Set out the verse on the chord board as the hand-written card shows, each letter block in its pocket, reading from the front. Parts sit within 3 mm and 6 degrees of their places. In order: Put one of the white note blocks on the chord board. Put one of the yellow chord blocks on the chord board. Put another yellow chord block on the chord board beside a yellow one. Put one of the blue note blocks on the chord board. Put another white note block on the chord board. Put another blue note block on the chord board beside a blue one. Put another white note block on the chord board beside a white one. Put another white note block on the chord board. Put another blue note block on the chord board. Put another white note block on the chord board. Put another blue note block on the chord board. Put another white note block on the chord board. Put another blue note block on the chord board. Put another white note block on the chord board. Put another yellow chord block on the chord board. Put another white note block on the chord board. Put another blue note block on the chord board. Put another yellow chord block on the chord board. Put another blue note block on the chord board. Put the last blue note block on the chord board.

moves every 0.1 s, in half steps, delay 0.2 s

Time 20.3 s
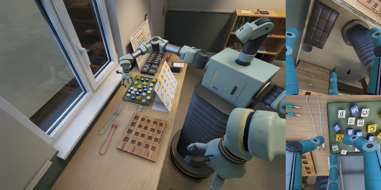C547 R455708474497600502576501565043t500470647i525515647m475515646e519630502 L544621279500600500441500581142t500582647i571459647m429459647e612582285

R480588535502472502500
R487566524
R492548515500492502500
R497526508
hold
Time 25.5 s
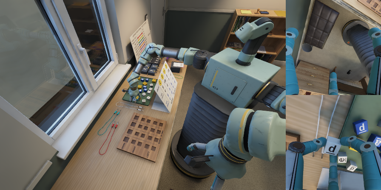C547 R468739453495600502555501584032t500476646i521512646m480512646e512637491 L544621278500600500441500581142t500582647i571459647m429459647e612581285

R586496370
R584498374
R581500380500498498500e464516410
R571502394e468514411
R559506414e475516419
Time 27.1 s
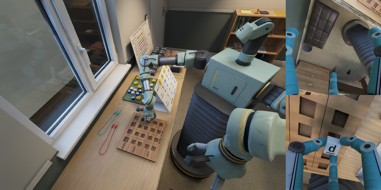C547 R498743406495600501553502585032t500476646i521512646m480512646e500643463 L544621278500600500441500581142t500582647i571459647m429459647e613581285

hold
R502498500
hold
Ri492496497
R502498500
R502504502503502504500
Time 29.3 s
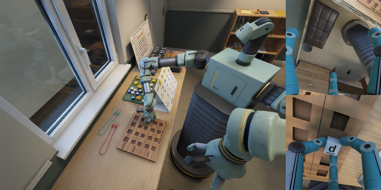C547 R497748407494600503555501584032t500476646i521512646m480512646e500646461 L544621278500600500441500581142t500582647i571459647m429459647e613581285

Rt500503499i496497498m502499499
R504498499t500501500i499500500m501500500
R504500499t500498500i501501500m499501500
Rt500497500i502501500m497501500
R502498500t500496500i503502500m496502500
R502490500
R502476502
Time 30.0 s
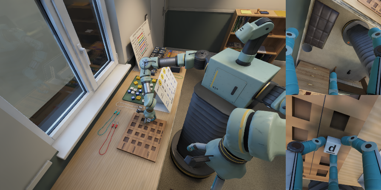C547 R498749407494600503555501584036t500473646i523513647m478513646e500647461 L544621278500600500441500581142t500582647i571459647m429459647e613581285

R501460506m498501500
R487448524500496500500t500499500
R470448550500490498500
R447460586500484498500
R432476612499480496500
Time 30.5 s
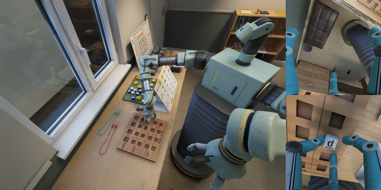C547 R496742409494600503554501584042t500471646i525515647m475515646e500643463 L544621278500600500441500581142t500582647i571459647m429459647e613581285

R425488631499476496500
R428494641499474494500
R445496648499474496500
R460496653499474496500
R474496651499474496500
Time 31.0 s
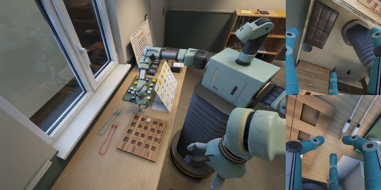C547 R482739434497600502540500592043t500470646i525515647m474515646e507637483 L544621279500600500441500581142t500582647i571459647m429459647e613581285

R479498646499474496500
R485502629500478498500
R488506608500482498500
R492512578500486498500
R495516553
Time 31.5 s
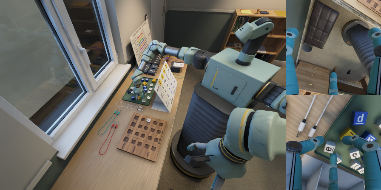C547 R476739465499600500523500597043t500470646i526515647m474515646e518636500 L545621279500600500441500581142t500582647i571459647m429459647e613582285

R500512528500496500500
R502506512
hold
hold
hold
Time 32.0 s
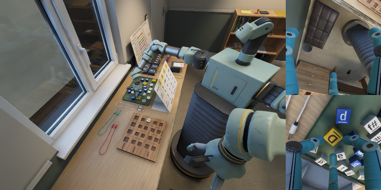C547 R475742475500600500518500598043t500470646i526515647m474515646e521636503 L544621278500600500441500581142t500582647i571459647m429459647e612582285

hold
hold
R502496498
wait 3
R504508499t500496500i504502500m496502500
R504520499t500495500i504503500m496503500
R506532499
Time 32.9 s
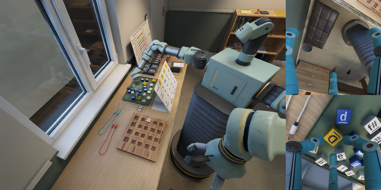C547 R475742475500600500518500598043t500470646i526515647m474515646e521636503 L544621279500600500441500581142t500582647i571459647m429459647e612582285

R504536499
R504534499
R504528499
hold
hold
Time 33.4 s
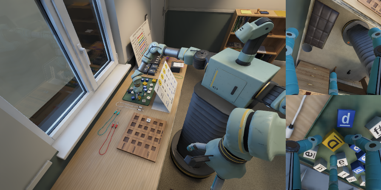C547 R475749475500600500518500598052t500465646i529517647m471517646e518639500 L544621279500600500441500581142t500582647i571459647m429459647e612582285

R502498500
hold
hold
Rt500504500i496497500m503498500
R502498500t500505500i495497500m504497500
Ri495497500
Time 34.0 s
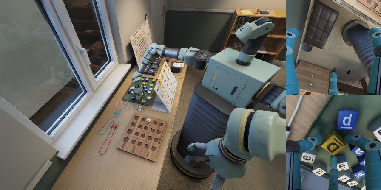C547 R475751474500600500518500598052t500465646i529517647m470517646e517640498 L544621279500600500441500581142t500582647i571459647m429459647e612582285

Rt500505500i495497500m504498500
R502498500t500505500i498499500m501499500
R504496499t500501500i497498499m502499500
R504480499t500504498i493496497m506496498
R504460497t500504498i492495496m508495497
R500438486500512500500t500505498i493496497m508496497
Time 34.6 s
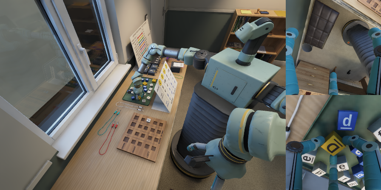C547 R475751474500600500518500598043t500471647i525514647m473515647e517640498 L544621279500600500441500581142t500582647i571459647m429459647e612582285

R498430468500526500500
R494440440500554500500
R489460417500576500500
R485478401500594500500i493497498
R482490395500598500500
